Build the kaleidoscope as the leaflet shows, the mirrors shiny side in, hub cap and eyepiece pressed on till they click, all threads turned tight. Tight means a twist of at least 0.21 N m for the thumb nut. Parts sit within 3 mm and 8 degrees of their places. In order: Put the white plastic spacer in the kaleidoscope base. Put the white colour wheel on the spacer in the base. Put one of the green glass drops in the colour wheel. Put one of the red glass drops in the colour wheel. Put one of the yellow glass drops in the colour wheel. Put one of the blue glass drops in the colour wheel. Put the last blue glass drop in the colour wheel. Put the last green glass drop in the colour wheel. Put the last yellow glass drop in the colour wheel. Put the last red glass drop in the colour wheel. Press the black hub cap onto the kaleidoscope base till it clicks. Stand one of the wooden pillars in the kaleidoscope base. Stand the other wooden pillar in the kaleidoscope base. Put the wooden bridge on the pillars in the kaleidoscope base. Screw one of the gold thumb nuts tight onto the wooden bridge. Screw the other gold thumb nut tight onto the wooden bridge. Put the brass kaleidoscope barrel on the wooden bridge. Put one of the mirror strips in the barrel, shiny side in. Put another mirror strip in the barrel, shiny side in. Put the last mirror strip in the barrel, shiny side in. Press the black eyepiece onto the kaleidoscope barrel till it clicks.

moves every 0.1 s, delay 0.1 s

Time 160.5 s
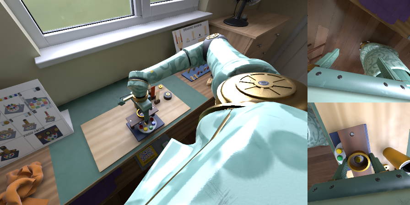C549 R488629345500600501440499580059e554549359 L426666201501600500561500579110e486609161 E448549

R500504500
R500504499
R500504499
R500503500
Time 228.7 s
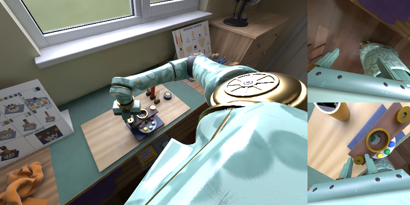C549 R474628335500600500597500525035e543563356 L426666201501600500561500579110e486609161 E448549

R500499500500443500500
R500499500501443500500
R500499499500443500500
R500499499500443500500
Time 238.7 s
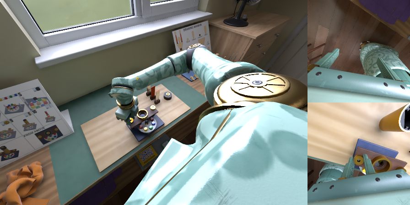C549 R474629335500600500546500589027e541557358 L426666201501600500561500579110e486609161 E448549

R501500499500558500500
R501500499500558500500
R501500499499558500500
R501500499499558500500
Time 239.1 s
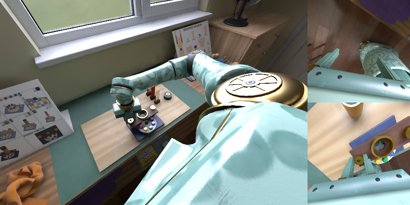C549 R474629335500600500599500512027e543563356 L426666201501600500561500579110e486609161 E448549

R501500499500558500500
R501500499500558500500
R501500500499558500500
R501500500499558500500
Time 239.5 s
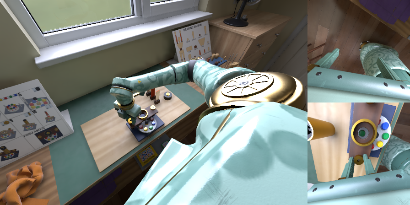C549 R474629335500600500581500441027e544567355 L426666201501600500561500579110e486609161 E448549

R501500500500557500500
R501500500500548500500
R501500500500535500500
R500500500499519500500e500501499
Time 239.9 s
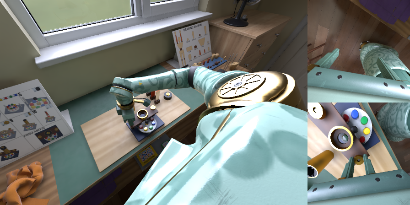C549 R474629335500600500518500402027e545573352 L426666201501600500561500579110e486609161 E448549

R500500500499507500500
hold
hold
R501500500500499500510
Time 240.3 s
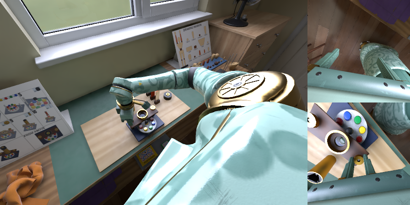C549 R474629335500600500507500400027e545574352 L426666201501600500561500579110e486609161 E448549

R501500500500500500509
R500499500500500500500
hold
R500499499500492500500
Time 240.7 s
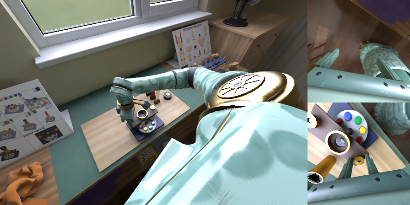C549 R474629335500600500507500400036e545573352 L426666201501600500561500579110e486609161 E448549

R500500499500478500500
R500500500500463500500
R500500500500451500500
R500499500500444500500
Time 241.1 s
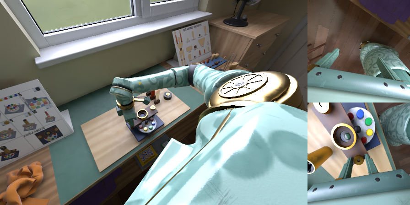C549 R474629335500600500554500416036e544570353 L426666201501600500561500579110e486609161 E448549

R500499500500442500500
R500500500500443500500
R501500499500442500500
R501499499500442500500
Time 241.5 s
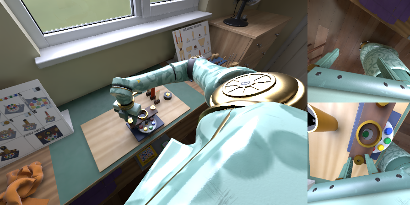C549 R474629335500600500599500485036e543565356 L426666201501600500561500579110e486609161 E448549

R500499500500441500500
R500499500500442501500
R500500500500443501500
R500500500501442500500
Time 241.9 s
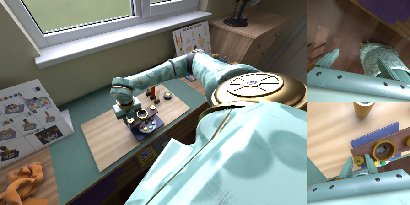C549 R474629335500600500575500566036e542560357 L426666201501600500561500579110e486609161 E448549

R500499500501442500500
R500499499500442500500
R501499499500442500500
R500500500500442500500
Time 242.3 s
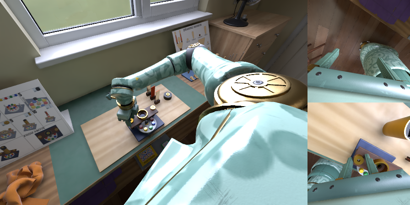C549 R474629335500600500510500600036e540557358 L426666201501600500561500579110e486609161 E448549

R500500500500442500500
R500499500500442500500
R500499500500442500500
R500499500500442500500e493487502
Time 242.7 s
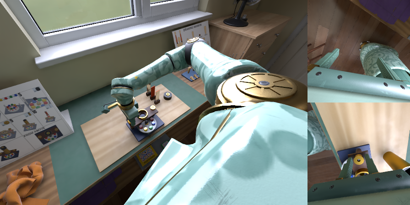C549 R474629335500600500431500572036e539552359 L426666201501600500561500579110e486609161 E448549

R500500500500443500500
R500499500500442500500
R501499499500442500500
R501499500500448500500
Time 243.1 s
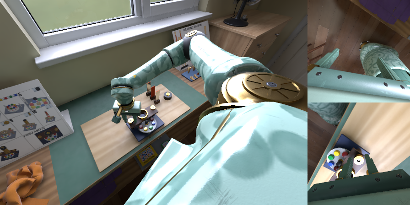C549 R474629335500600500400500494036e537547360 L426666201501600500561500579110e486609161 E448549

R500500500500459500500
R500500500501473500484
R500500499500487500500
R500499500500497500500
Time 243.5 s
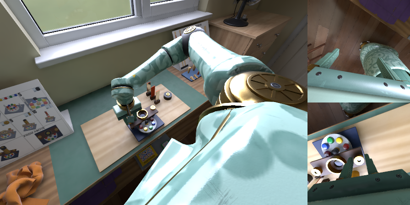C549 R474629335500600500417500444027e535544360 L426666201501600500561500579110e486609161 E448549

hold
R500499500500508500500
R500499500500522500500
R500499500500537500490
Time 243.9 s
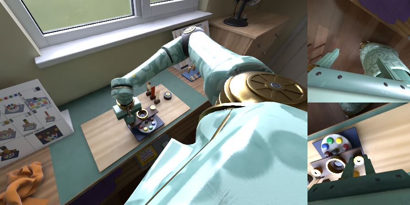C549 R474629335500600500413500451027e535544360 L426666201501600500561500579110e486609161 E448549

R500499500500549500500
R500499500500555500500
R501499500500558500500
R501499500500559500500
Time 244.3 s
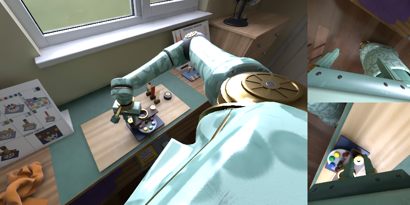C549 R474629335500600500402500521026e537548360 L426666201501600500561500579110e486609161 E448549

R501499500500558500500
R501499500500558500500e504507499
R501499500500558500500
R501499500500558500500
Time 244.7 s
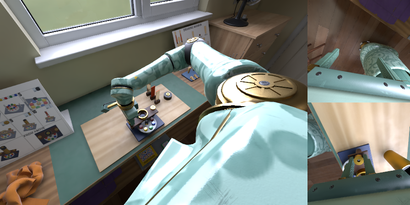C549 R474629335500600500453500588026e539552359 L426666201501600500561500579110e486609161 E448549

R501499500500558500500
R500500499500558500500
R500500500500558500500
R500500500500558501500
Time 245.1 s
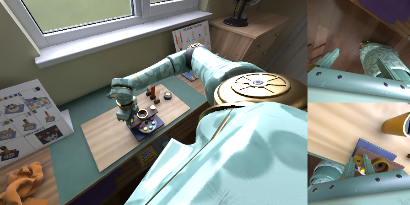C549 R474629335500600500537500593025e540557358 L426666201501600500561500579110e486609161 E448549

R500500500500558501500
R500500500500558500500
R500500500500558500500
R500500500500558500500
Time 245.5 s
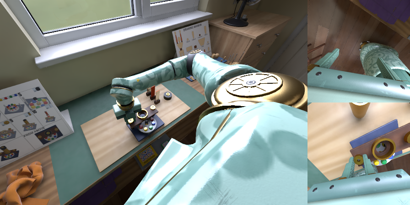C549 R474629335500600500595500532025e542562357 L426666201501600500561500579110e486609161 E448549

R501500500500557500500e504509497
R501500500499558501500
R501500500500558501500
R501500500500558500500
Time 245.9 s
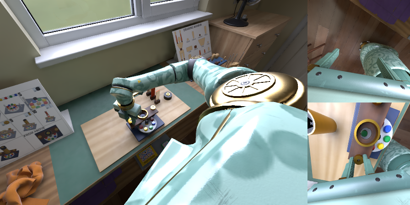C549 R474629335500600500586500450025e543566355 L426666201501600500561500579110e486609161 E448549

R501500500500558500500
R501500500500553500500
R501500500499541500500
R501500500499527500500
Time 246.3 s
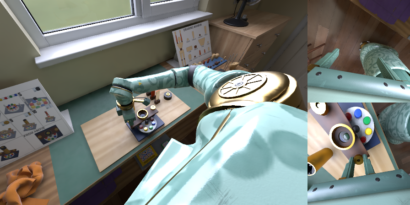C549 R474629335500600500524500403025e544572352 L426666201501600500561500579110e486609161 E448549

R501500500500513500500
hold
hold
R501500500500499500510
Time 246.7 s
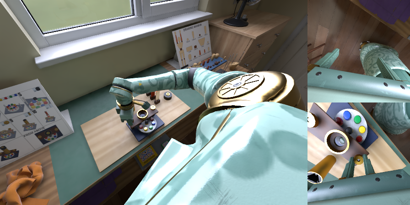C549 R474629335500600500506500400025e545574351 L426666201501600500561500579110e486609161 E448549

hold
hold
R501499499
R500499499500498500500
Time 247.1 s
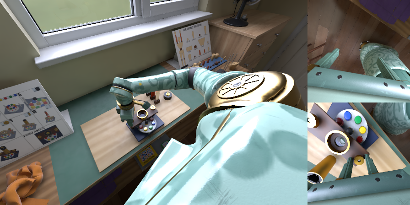C549 R474629335500600500507500400035e545574351 L426666201501600500561500579110e486609161 E448549

R500499499500486500500
R500500500500470500500
R500500500500456500500
R500500500500447500500
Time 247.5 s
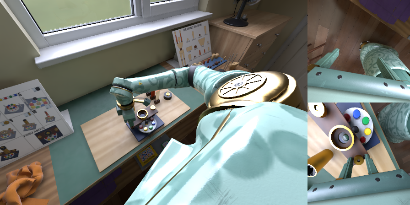C549 R474629335500600500536500407035e545572352 L426666201501600500561500579110e486609161 E448549

R500499500500443500500
R500499500500442500500
R500499500500442500500
R500499500500442500500
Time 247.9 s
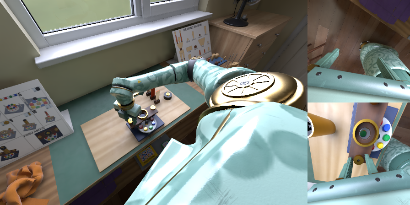C549 R474629335500600500594500465035e543567355 L426666201501600500561500579110e486609161 E448549

R501499500500442500500
R501500499500442501500
R500500499500442501500
R500499500501442500500
